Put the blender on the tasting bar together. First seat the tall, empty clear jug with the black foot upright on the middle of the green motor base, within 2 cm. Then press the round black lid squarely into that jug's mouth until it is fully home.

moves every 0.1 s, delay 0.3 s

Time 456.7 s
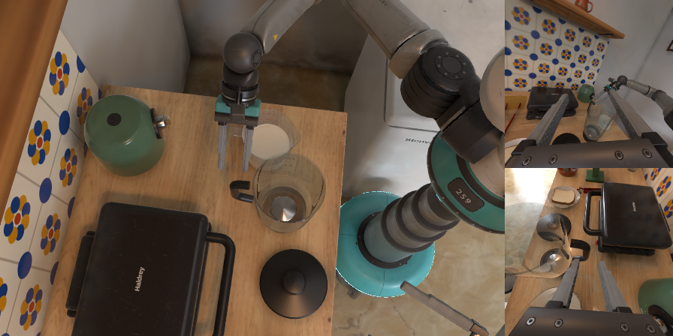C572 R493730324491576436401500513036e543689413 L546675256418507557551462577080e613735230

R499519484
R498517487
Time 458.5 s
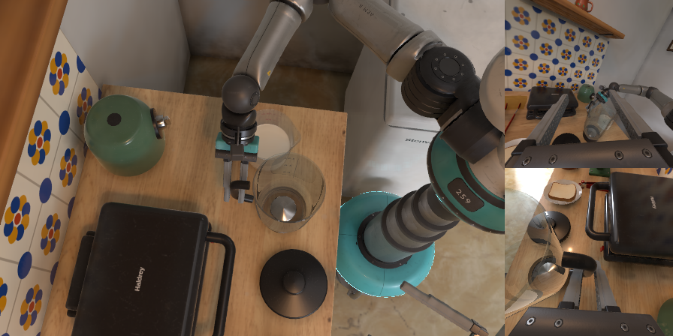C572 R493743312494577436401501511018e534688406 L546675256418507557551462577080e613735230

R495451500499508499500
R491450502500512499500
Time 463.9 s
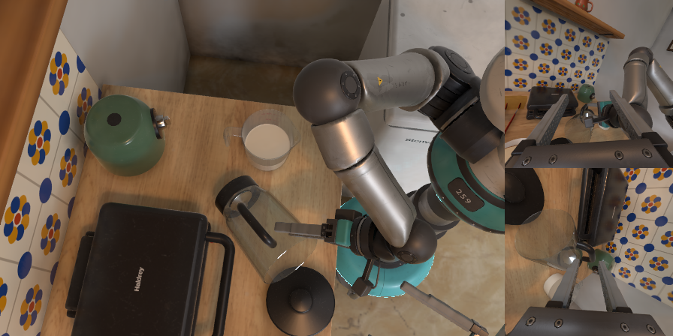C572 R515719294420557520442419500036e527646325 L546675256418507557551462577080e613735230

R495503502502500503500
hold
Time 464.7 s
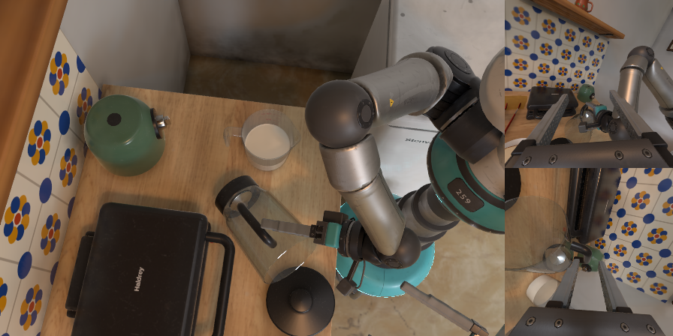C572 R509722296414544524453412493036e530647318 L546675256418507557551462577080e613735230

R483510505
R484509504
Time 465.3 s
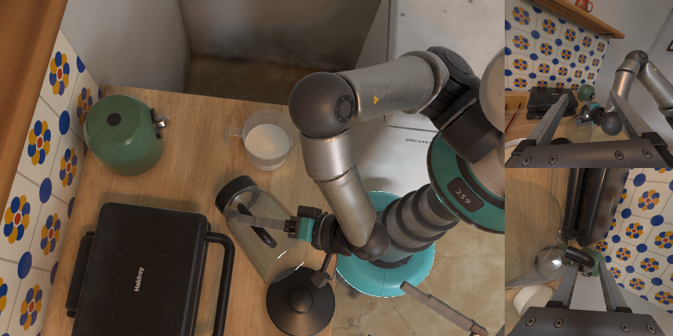C572 R498728300414545523452413491036e525650322 L546675256418507557551462577080e613735230

R500500500
R500500500500500500464
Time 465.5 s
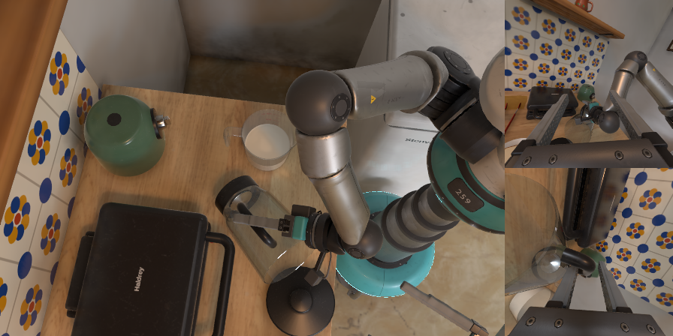C572 R496729300414545523451413491036e524651324 L546675256418507557551462577080e613735230

hold
hold
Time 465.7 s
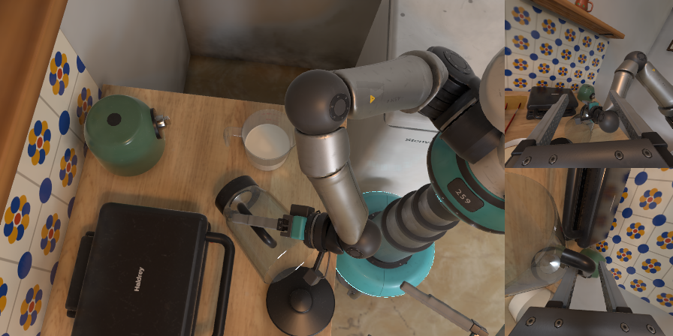C572 R496729300414545523451413491036e524651324 L546675256418507557551462577080e613735230

hold
hold
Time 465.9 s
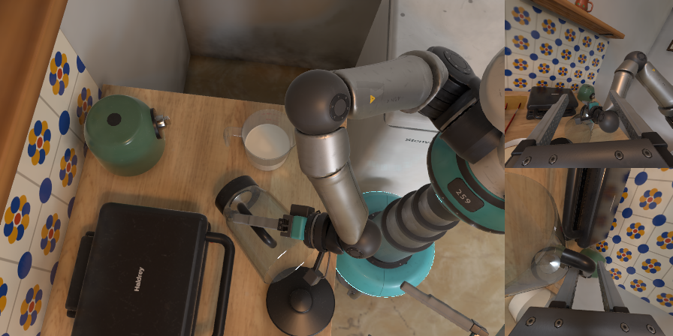C572 R496729300414545523451413491027e524651324 L546675256418507557551462577080e613735230

R500498500501500501500
hold
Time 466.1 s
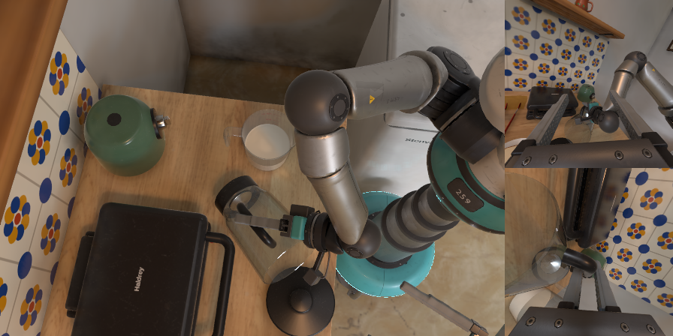C572 R496730300414546523451413491018e524651324 L546675256418507557551462577080e613735230

hold
hold
hold
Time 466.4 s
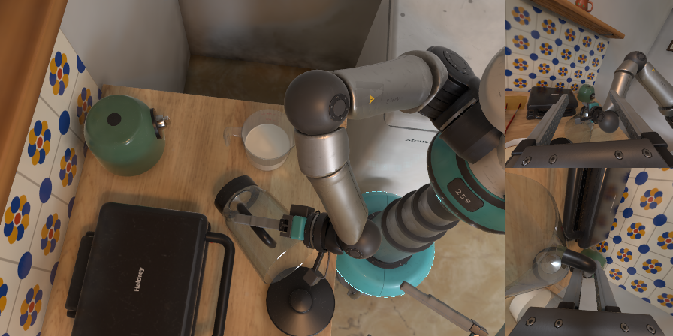C572 R496730300414546523451413491018e524651324 L546675256418507557551462577080e613735230

R501497500
hold
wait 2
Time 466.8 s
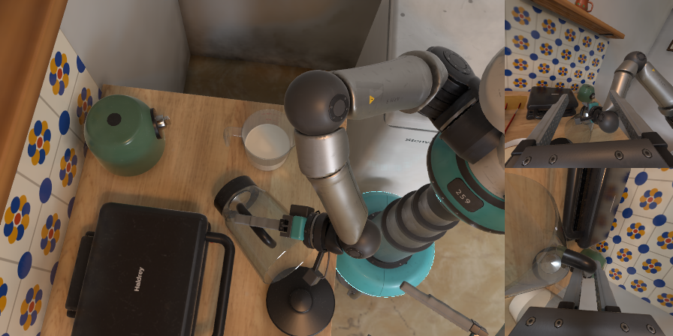C572 R496730300414546523451413491018e524651324 L546675256418507557551462577080e613735230

R500487500500500500500
R500475501499500499500
R499466504497502497500
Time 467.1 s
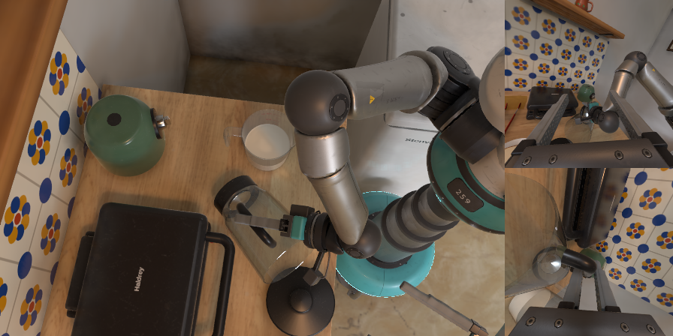C572 R496729300414545523452413491018e524651324 L546675256418507557551462577080e613735230

R497461509494503496500
R493457513491504494500e507476551
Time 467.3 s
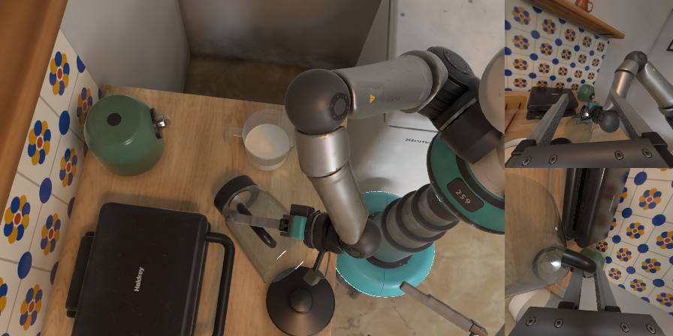C572 R496728300414546523451413491018e524650325 L546675256418507557551462577080e613735230

R491457516488506492500e502488560
R490458518486507491500e498501562
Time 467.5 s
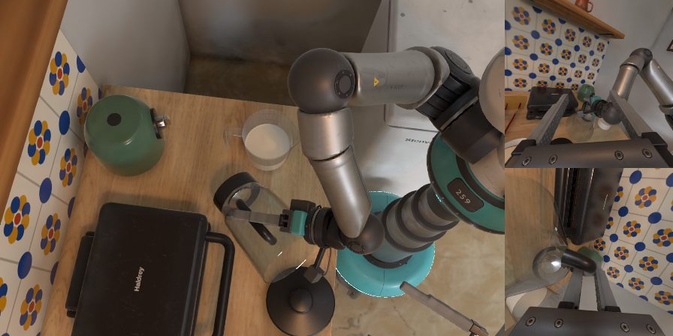C572 R496720301416548523449414494018e525645331 L546675256418507557551462577080e613735230

R488462519486507492500e500507556
R486466520486507493500e499515549
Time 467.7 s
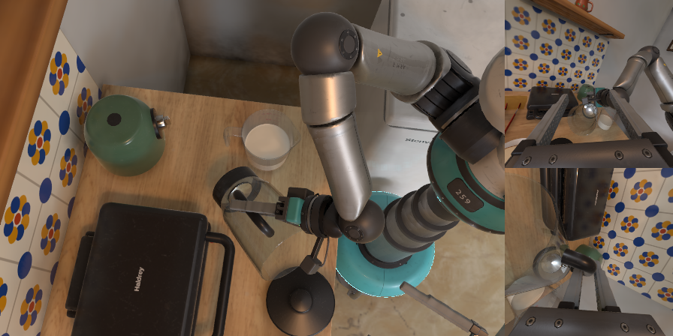C572 R494712304419554522445417502018e526640343 L546675256418507557551462577080e613735230

R486470521486508493500e499518543
R484474524485508493500e502517538
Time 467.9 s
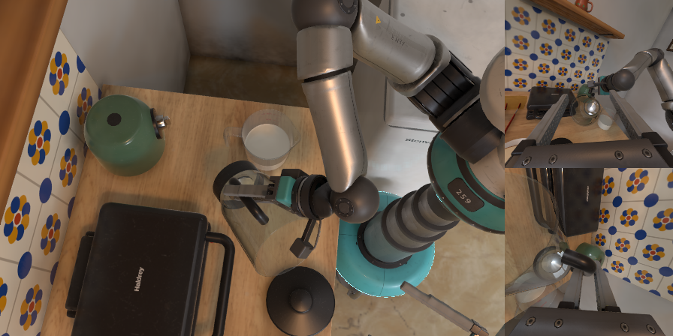C572 R492703308424562520439422514018e526640357 L546675256418507557551462577080e613735230

R482477524485508493500
R481482525485509493500e500523529
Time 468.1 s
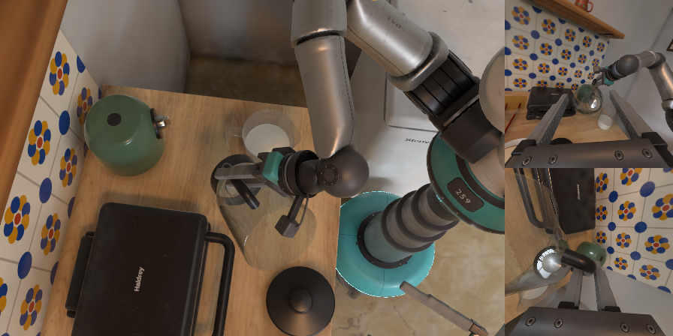C572 R489695312429569517436428525018e526643368 L546675256418507557551462577080e613736230

R479486526485509494500
R477490528484509495500
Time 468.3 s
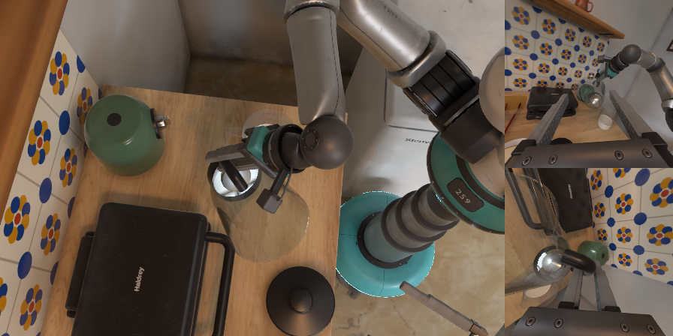C572 R485690317434574513434435537018e526647377 L546675256418507557551462577080e613735230

R476493530484510496500
R475498530484510496500
